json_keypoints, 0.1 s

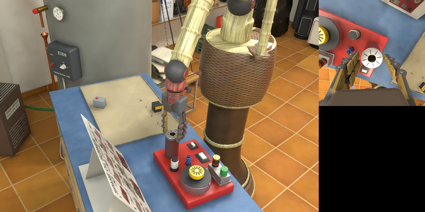R 458 528 170, 0 0 -100, 66 -75 0, 65. Base. Camera 685 1513 997, -14 -81 -57, -99 15 2
{"arm": {"points": [457.9, 528.0, 289.6, 429.4, 559.5, 169.6, 485.6, 495.9, 169.6]}, "base": [0.0, 0.0, 0.000]}

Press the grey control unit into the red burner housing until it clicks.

{"arm": {"points": [457.9, 527.9, 289.5, 429.5, 559.5, 169.6, 485.7, 496.0, 169.5]}}
